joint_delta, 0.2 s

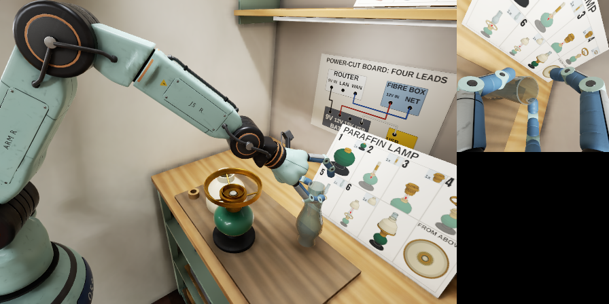R joints 11 23 100 0 -3 62, 666 -138 217, 77 -17 -62, 12 -91 39, 58, tips 0 -37 147, 32 18 147, -31 18 147. Torso joints 269. Camera 266 -525 613, 32 80 -50, 92 -39 -2

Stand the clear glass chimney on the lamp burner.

R500506503524485474501i500501500m500500500
